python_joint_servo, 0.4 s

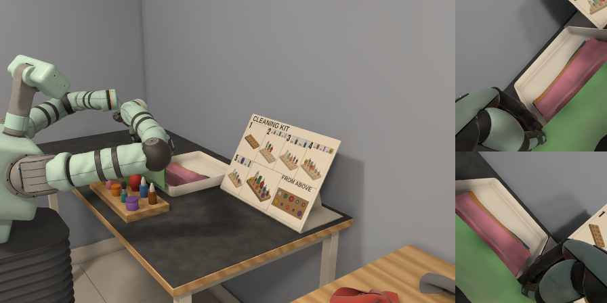R joints 106 57 -61 114 104 -114 115, 559 -87 942, -1 0 -100, 100 1 -1, 0, tips 9 40 102, 19 44 105, 4 53 104. L joints 106 62 -61 116 105 -112 114, 557 111 942, -1 0 -100, -100 -1 1, 0, tips 15 -37 104, 18 -48 105, 3 -41 105. Torso joints 108. Base. Camera -104 -1441 1461, 54 78 -32, 82 -57 0
right.servo_j([1.848, 0.993, -1.057, 1.987, 1.820, -1.993, 2.008])
right.gripper.move(0.000)
right.move_thumb(0.009, 0.040, 0.102)
right.move_index(0.019, 0.044, 0.105)
right.move_middle(0.004, 0.053, 0.104)
left.servo_j([1.845, 1.076, -1.070, 2.027, 1.825, -1.954, 1.989])
left.gripper.move(0.000)
left.move_thumb(0.015, -0.037, 0.104)
left.move_index(0.018, -0.048, 0.105)
left.move_middle(0.003, -0.041, 0.105)
torso.move(0.108)
base.move(0.000, 0.000, 0.000)

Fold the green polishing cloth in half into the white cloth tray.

right.servo_j([1.812, 0.937, -1.042, 1.835, 1.761, -1.947, 1.871])
right.move_thumb(0.014, 0.047, 0.100)
right.move_index(0.017, 0.034, 0.101)
right.move_middle(0.004, 0.052, 0.104)
left.servo_j([1.809, 1.018, -1.057, 1.874, 1.770, -1.909, 1.856])
left.gripper.move(0.001)
left.move_thumb(0.014, -0.047, 0.099)
left.move_index(0.017, -0.041, 0.102)
left.move_middle(0.004, -0.039, 0.103)
